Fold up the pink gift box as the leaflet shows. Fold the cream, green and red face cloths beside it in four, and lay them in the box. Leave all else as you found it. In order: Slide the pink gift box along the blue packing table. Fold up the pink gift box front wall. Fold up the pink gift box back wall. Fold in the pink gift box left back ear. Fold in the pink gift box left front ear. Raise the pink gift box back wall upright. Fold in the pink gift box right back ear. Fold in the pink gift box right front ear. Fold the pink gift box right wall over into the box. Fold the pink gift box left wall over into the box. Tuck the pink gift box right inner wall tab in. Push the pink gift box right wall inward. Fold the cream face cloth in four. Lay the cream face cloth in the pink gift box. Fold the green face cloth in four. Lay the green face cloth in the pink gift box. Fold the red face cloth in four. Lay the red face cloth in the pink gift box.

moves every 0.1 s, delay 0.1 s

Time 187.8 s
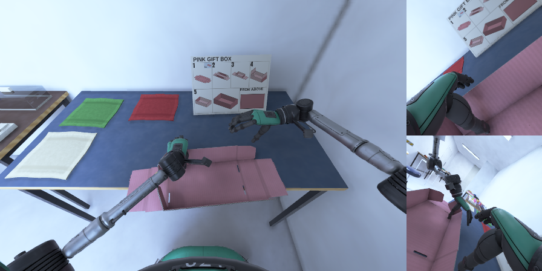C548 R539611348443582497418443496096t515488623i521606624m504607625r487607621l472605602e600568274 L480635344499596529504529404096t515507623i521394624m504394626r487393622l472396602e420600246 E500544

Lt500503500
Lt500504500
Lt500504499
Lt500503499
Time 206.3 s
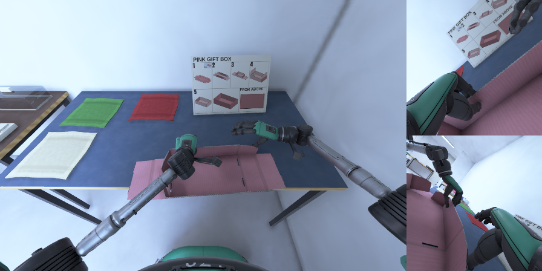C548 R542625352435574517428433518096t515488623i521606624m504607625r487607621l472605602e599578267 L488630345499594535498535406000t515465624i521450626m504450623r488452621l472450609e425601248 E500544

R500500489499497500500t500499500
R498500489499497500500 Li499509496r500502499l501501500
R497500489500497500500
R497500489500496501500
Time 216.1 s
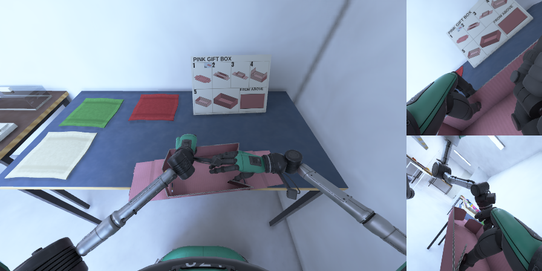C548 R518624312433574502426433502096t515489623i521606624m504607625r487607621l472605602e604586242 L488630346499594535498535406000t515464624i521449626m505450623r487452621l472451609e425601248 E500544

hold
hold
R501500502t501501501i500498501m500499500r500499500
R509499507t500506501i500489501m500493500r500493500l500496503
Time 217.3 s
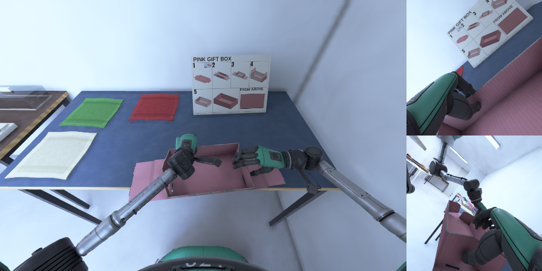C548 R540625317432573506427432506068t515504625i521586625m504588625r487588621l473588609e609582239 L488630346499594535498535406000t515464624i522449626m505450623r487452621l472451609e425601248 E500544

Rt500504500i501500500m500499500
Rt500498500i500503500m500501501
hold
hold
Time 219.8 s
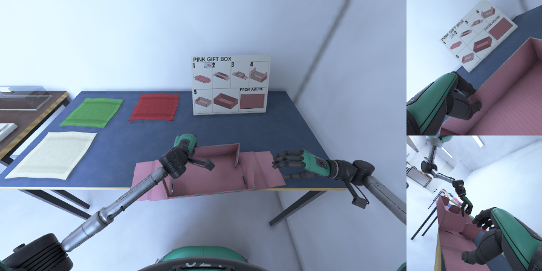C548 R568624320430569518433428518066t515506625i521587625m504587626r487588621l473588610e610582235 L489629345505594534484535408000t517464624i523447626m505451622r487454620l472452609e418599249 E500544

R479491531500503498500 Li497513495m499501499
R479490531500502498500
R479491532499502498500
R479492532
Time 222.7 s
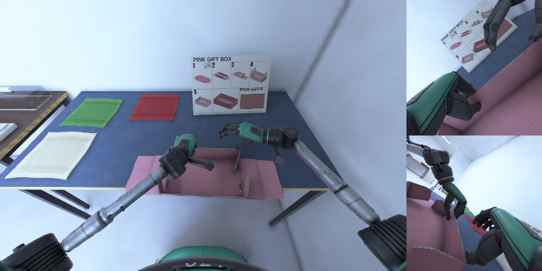C548 R524620348436574520429433522065t515507624i521587625m504587626r487588621l473588610e594589256 L489630345505594535484535408000t515464624i522450626m505450623r488453621l472451609e418599249 E500544

Rt501498501 L500504500
R502500500
R514499501
R527498502t501500500
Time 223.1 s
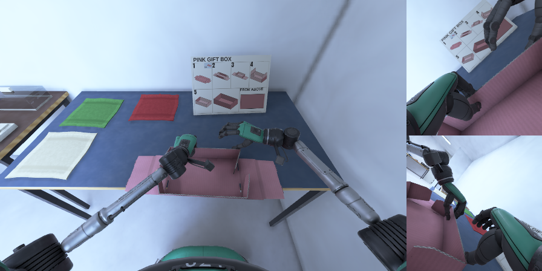C548 R527620348436574520429433522067t515505625i521587625m504587626r487588621l473588609e594589256 L489630346505594535484535408000t515464624i522450626m504450622r488453621l473451609e418599249 E500544

R534497503e512492499
R533497501t500501500e512492499
R532500491500499501500e513494490
R531504479
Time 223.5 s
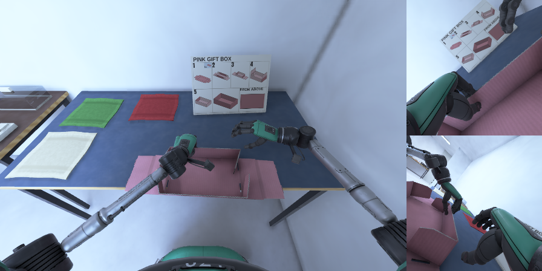C548 R541619347436574520430433522066t516506625i521587625m504587626r487588621l473588609e599586254 L489630345505594535484535408000t515464624i522450626m504450622r488453621l473451609e418599249 E500544

R531507473500499501500
R531507472501498502500
R531506473 Lt500486496i498509497r500503498l500501500
R531506473500498502500
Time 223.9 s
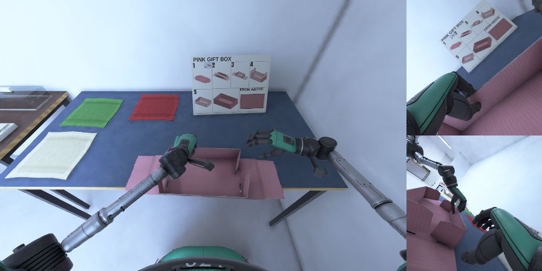C548 R554622335434572520431431520066t516506625i521587625m504587626r487588621l473588609e605584244 L489630346505594535484535408000t515464624i522449626m504450622r488453621l473451609e418599249 E500544

R530507473500498502500
R531507473500498502500e511492483
R531506473500498502500e511491484 L499504500
R529507473500498502500e509492485
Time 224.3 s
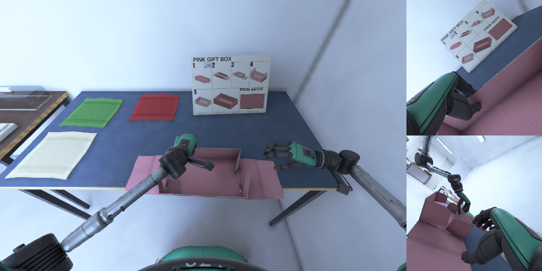C548 R567625323431570519432429518066t516506625i521587625m504587626r487588621l473588609e610581236 L489630346505594535484535408000t515464624i522449626m504450622r487453621l472451609e418599249 E500544

R522510472500499502500 Lt500486495l502502499
R513513471500499502500
R509514471500498502500
R508515473500498502500
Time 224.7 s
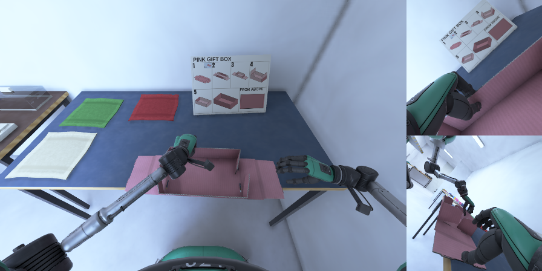C548 R575629311429568518434426516066t516506625i521587625m504587626r487588621l473588609e612580229 L488630346505594535484535408000t515464624i522449626m504450622r487453621l473451609e418599249 E500544

R504518483
R500520494
R497521500
R497520500
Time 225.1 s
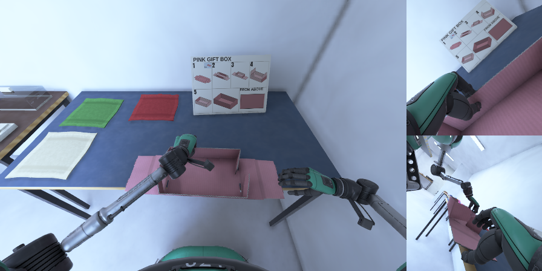C548 R575638306428567518435426516066t516506625i521587625m504587626r487588621l473588609e609583229 L489630346505594535484535408000t515464624i522449626m504450622r487453621l473451609e418599249 E500544

R498513500
hold
hold
hold
R490500500e502498498
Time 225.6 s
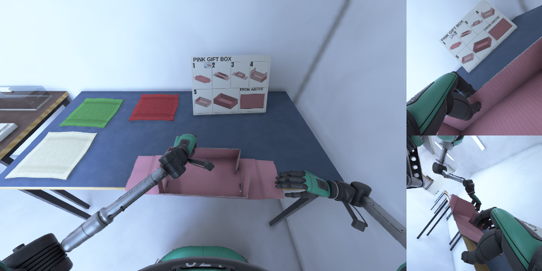C548 R575641306428567517435426516066t516506625i521587625m504587626r487588621l473588609e607585230 L489630345505594535484535408000t515464624i522449626m504450622r487453621l473451609e418599249 E500544

R481499500
R477499500
R479498501
R487490501
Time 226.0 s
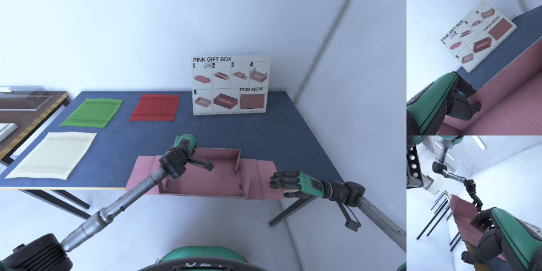C548 R567641306428567517435426516066t516506625i521587625m504587626r487588621l473588609e607585228 L489630346505594535484535408000t515464624i522449626m504450622r487453621l473451609e418599249 E500544

R495481501
R499478500
R499480500
R499482503t499501499 Lm500503499r501504498l501501499
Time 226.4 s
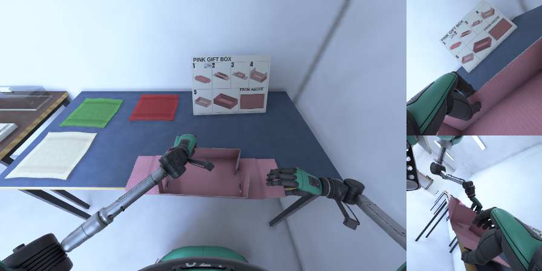C548 R565634306428567517435426516066t516506625i521587625m504587626r487588621l473588609e610582224 L488630346505594535484535408000t515464624i522449626m504450622r487453621l473451609e418599249 E500544

R498483506e507493500
R498486508e505494503
R497489509e503497504
R497489510t499502500
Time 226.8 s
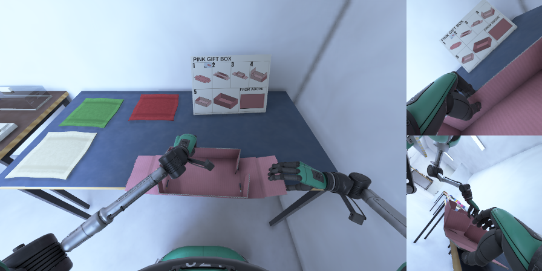C548 R565627308428567517435426516066t515505624i521587625m504587626r487588621l473588609e612580225 L488630346505594535484535408000t515464624i522449626m504451623r487453621l473451609e418599249 E500544

R497490509
R497490510
R497490510t500502501
R496491510
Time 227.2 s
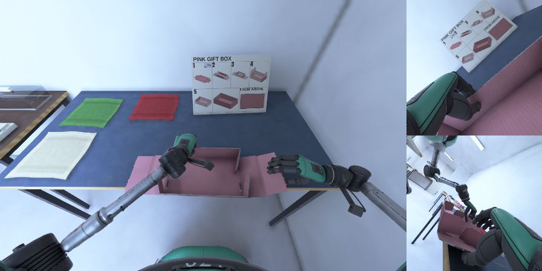C548 R563623312428567517435426516067t515505624i521587625m504587626r487588621l473588609e612579227 L488630346505594535484535408000t515464624i522449626m504451623r487453621l473451609e418598249 E500544

R497492510t500503501
R498495506 Lm500503498
R499498502 Ll501500500
Rt499503500
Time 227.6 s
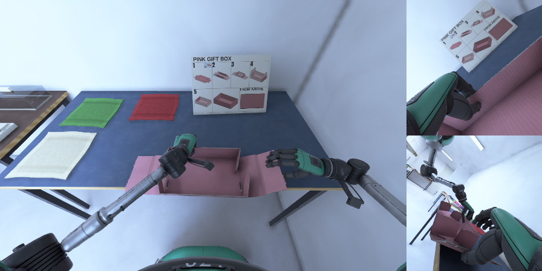C548 R562620315428567517435426516066t515506625i521587625m504587626r487588621l473589609e612580229 L488630346505594535484535408000t515464624i522449626m504451622r488453621l473451609e418598249 E500544

hold
R498498502
R493491511500498499500
R487483519500496498500 Lm501504498r501504498l499500500
R482480522500495498500
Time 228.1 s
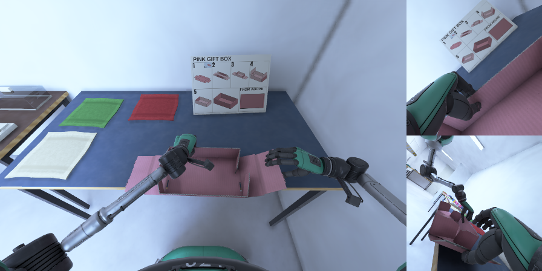C548 R560618318428568516434426514066t515506625i521587625m504587626r487588621l473589609e612580233 L488630346505594535484535408000t515464624i522449626m504451622r487453621l473451609e418599249 E500544

R480481520499496498500t499503499
R479483517499496498500
R478484513500495498500e497498519
R476486509500495498500e497498517
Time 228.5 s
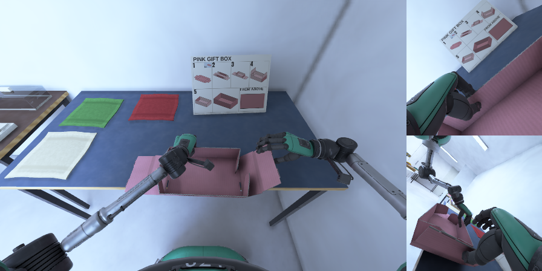C548 R552610325429570510431429511065t515507624i521587625m504587626r487588621l473589609e610580242 L488630346505594535484535408000t515464624i522449626m505451622r488453621l472450609e418598249 E500544

R475488507500496498500e496499514
R474491505500496498500
R475492504500496498500
R478494502500496497500t500501501
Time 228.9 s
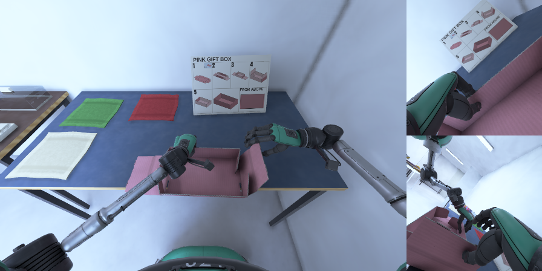C548 R541606328431572505428431506064t515507624i521587625m504587626r487588621l473589609e608580248 L488630346505594535484535408000t515464624i522449626m505451622r488453621l472450609e418599249 E500544

R482496501
R484497500500499499500t500501501
R486499501
R491499501t500501500
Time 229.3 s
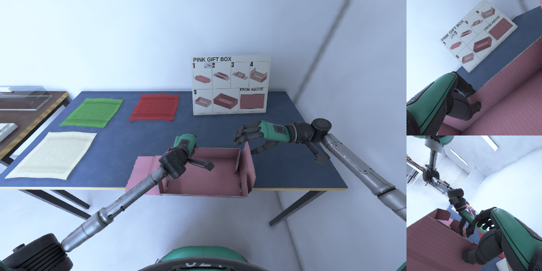C548 R534604328433574503426433503065t515507625i521587625m504587626r487588621l473589609e606581250 L488630346505594535484535408000t515464624i522449626m505451622r488453621l472450609e418599249 E500544

R496500500
hold
Rt499501500
hold
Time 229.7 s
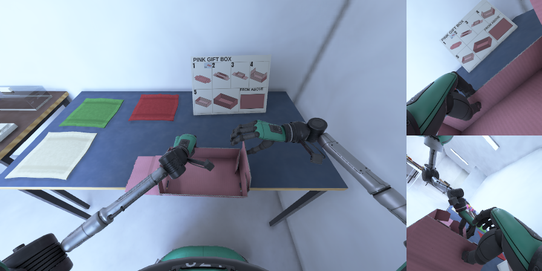C548 R532604328433574503426433504065t515507625i521587625m504587626r487588621l473589609e606581250 L488630346505594535484535408000t515464624i522449626m505451622r488453621l472450609e418599249 E500544

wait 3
Rt500500499 Lm500504497r501505497l501500500
hold
hold
Rt500501500
R505501499
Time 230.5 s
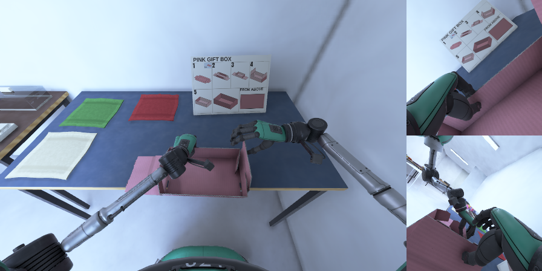C548 R532604328433574503426433504066t515506624i521587625m504587626r487588621l473589609e606581250 L488630346505594535484535408000t515464624i522449626m505451622r487453620l473450609e418599249 E500544

R515502499500500501500
R522504499500499502500
R524504499
R525504498500500501500t501501501
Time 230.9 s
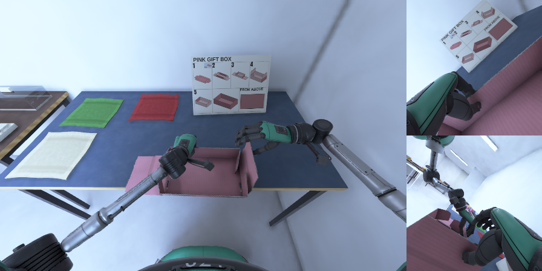C548 R539605328432573503427432503065t515506624i521587625m504587626r487588621l473589609e607581249 L488630346505594535484535408000t515464624i522449626m505451622r487453620l473450609e418599249 E500544

R525504498500500502500e506495497
R526505498
R529505498500499501500
R532506497500500501500t500500499
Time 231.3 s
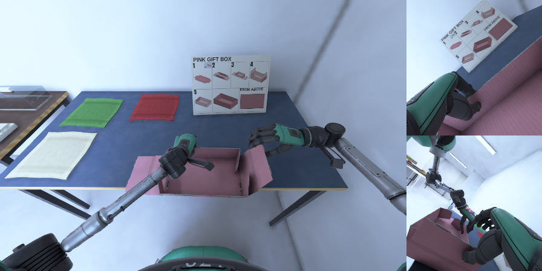C548 R549607327430572503428430503065t515507625i521587625m504587626r487588621l473589609e609579247 L488630346505594535484535408000t515464624i522449626m505451622r487453620l473450609e418599249 E500544

R533507497500500501500t500499500
R533507496500500501500
R533506496
R533506497500500501500
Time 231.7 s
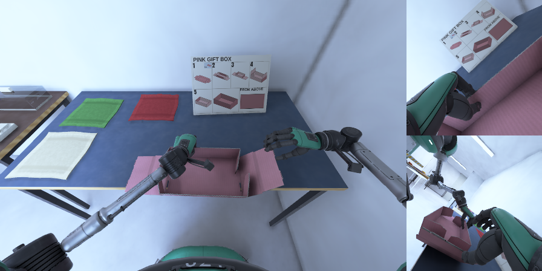C548 R565610325429570503430429503066t515506625i521587625m504587626r487588621l473589609e611578246 L488630346505594535484535408000t515464624i522449626m505451622r487453620l473450609e418599249 E500544

R533506497e503495507
R525505497e502495506
R512502499499499500500e501497504
R502501500
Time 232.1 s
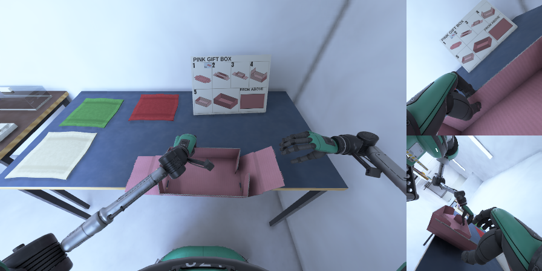C548 R577612324428569503431428502066t515506625i521587625m504587626r487588621l473589609e611576248 L488630346505594535484535408000t515464624i522449626m505451622r487453620l473450609e418599249 E500544

R499500501500500500500
hold
R503508499500500498500
R508523498500500495500
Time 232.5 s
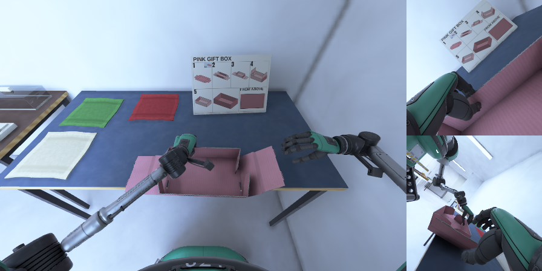C548 R577612324428569503431428502066t515506625i521587625m504587626r487588621l473589609e611576249 L488630346505594535484535408000t515464624i522449626m505451622r487453620l473450609e418599249 E500544

R507534499499500495500
R502539499499500496500
R492532500
R484517501
